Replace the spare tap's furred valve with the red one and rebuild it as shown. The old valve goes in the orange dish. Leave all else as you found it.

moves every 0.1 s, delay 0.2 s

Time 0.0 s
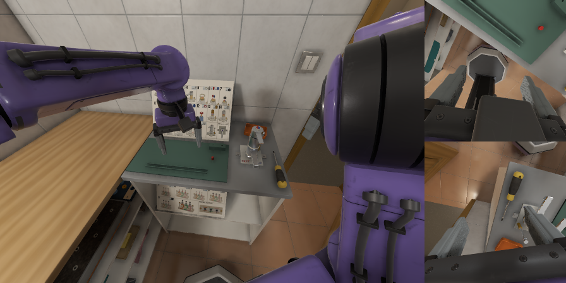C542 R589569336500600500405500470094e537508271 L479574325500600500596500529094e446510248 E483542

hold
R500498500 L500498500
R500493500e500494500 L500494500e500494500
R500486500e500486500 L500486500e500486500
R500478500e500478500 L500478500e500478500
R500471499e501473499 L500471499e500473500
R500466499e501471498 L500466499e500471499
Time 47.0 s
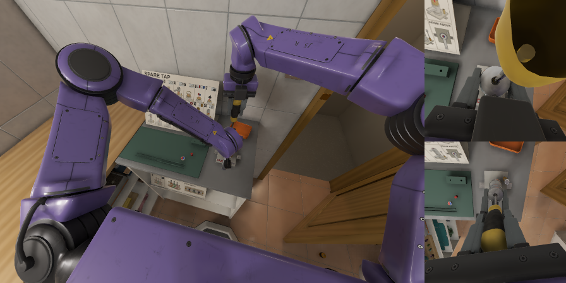C555 R522585343500600500597500475030e577527279 L523624345517574564597500474047e445535314 E514554

R501500500500581500500
R501500499499581500500
R501500499499581500500
R500499499499582500500e495494497
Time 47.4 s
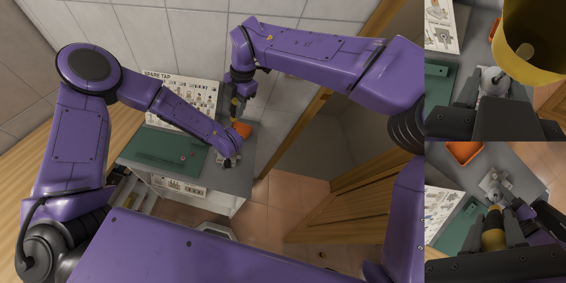C555 R523585343500600500541500409030e576526278 L523624345517574564597500474047e445535314 E514554

R500499499500582500500
R500499500500578500500
R500500499500557500500
R500500500500533500500
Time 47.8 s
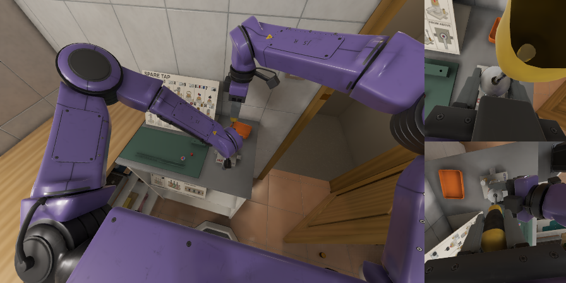C555 R523585343500600500456500410030e575525277 L523624345517574564597500474047e445535314 E514554

hold
hold
hold
hold
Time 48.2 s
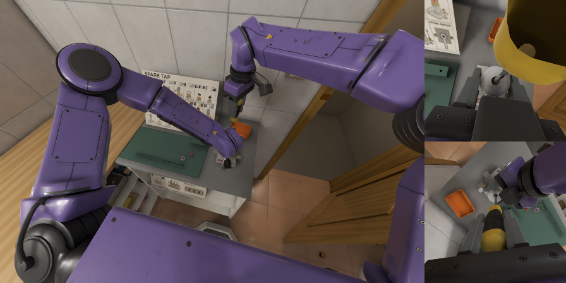C555 R523585343500600500432500427030e574524277 L523624345517574564597500474047e445535314 E514554

R500504499
R500507499500496500500
R500508500500476500500
R500505500500451500500
R500504500500431500500
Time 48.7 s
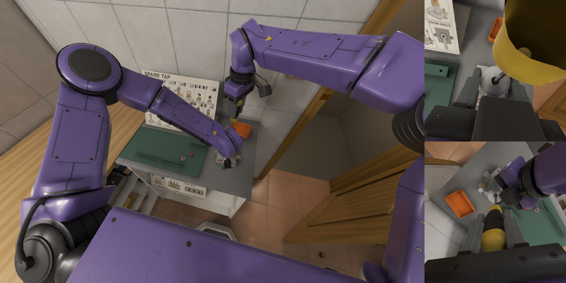C555 R523586343500600500433500426030e574525277 L523624345517574564597500474047e445535314 E514554

R500504500499422500500
R500504501499419500500
R500504500499418500500
R500504500500418500500
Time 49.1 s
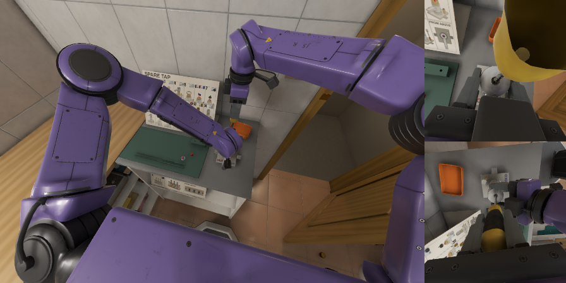C555 R523586343500600500507500400030e576527279 L523624345517574564597500474047e445535314 E514554

R500504500500418500500
R500504500500418500500e502503502
R500504500500417500500e501503502
R500504500500417500500e501502501
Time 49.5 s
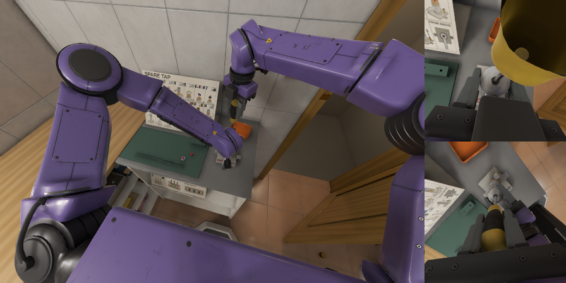C554 R523586344500600500575500434030e577528279 L523624345517574564597500474047e445535314 E514554

R500504499500417500500
R500504499500418500500
R500504499500418500500
R500504499500418500500
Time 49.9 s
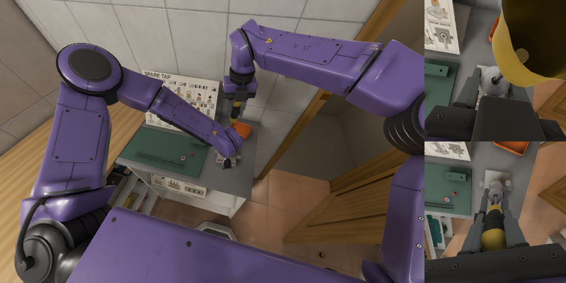C554 R522586343500600500599500517030e577528280 L523624345517574564597500474047e445535314 E514554

R501504499500417500500
R501504500500417500500
R501504500499417500500
R501504500499418499500
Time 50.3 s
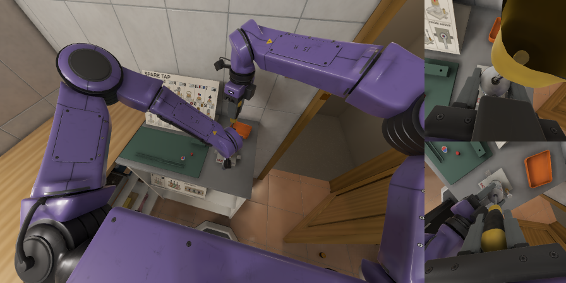C554 R522586343500600501549500587030e578529280 L523624345517574564597500474047e445535314 E514554

R501504500500418499500
R501504499500418500500
R501503500500422500500
R501499500500442500500
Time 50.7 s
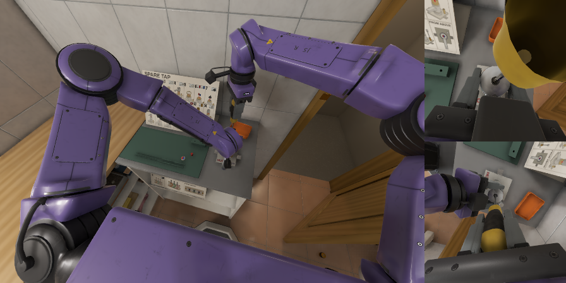C554 R522586343500600500463500593030e579530281 L523624345517574564597500474047e445535314 E514554

R500496500499470500500
R500495500499511500500
R499495500500544499500
R499497500500568499500e496495498
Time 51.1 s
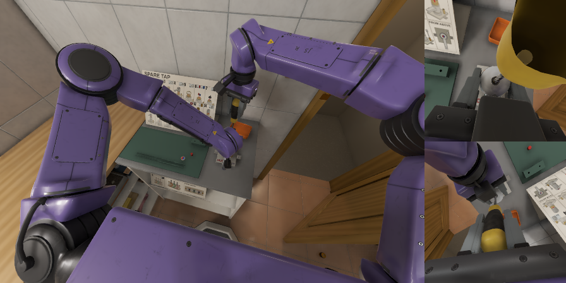C555 R523586343500600500418500557030e579531280 L523624345517575564597500474047e445535314 E514554

R499499500500577499500
R500500500500580500500
R500500500500581500500
R500499500501581500500
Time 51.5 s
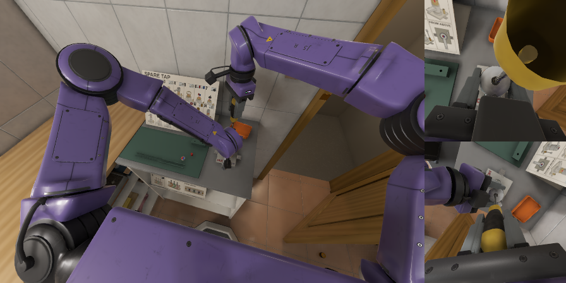C555 R522585343500600499472501596030e578530280 L523624345517574564597500474047e445535314 E514554

R500499500501582500500
R500499500500582500500e497495497
R500500500500582500500
R500500501500581500500
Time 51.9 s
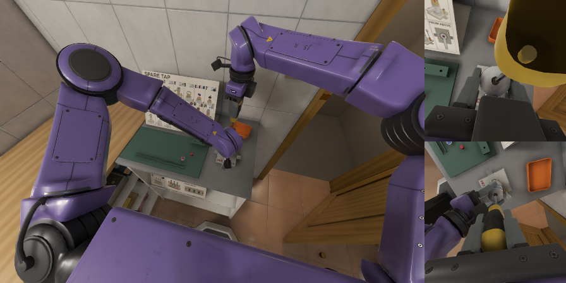C555 R522585343500600500557500582030e578529280 L523624345517574564597500474047e445535314 E514554

R500500501500581500500
R500500501500581500500
R501499500500582500500
R501499500500582500500
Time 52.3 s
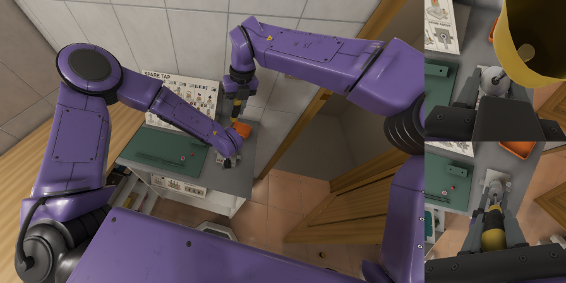C555 R522585343500600500600500508030e577528279 L523624345517574564597500474047e445535314 E514554

R501499499500582500500
R500500499499581500500
R500500499499581500500e495494497
R500500500499581500500
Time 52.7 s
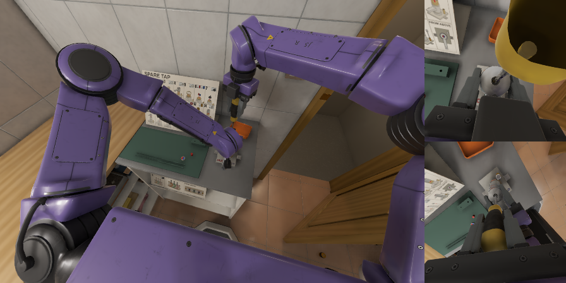C555 R523585343500600500569500427030e576527279 L523624345517574564597500474047e445535314 E514554

R501500500500582499500
R501499499500582499500
R501500499500578500500
R500504499500557500500
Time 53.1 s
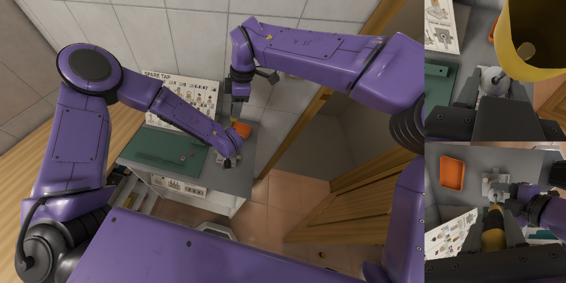C555 R523585343500600500487500401030e575525278 L523624345517574564597500474047e445535314 E514554

R500508499500529500500
R500507500500488500500
R500505500500455500500
R500504500500432500500
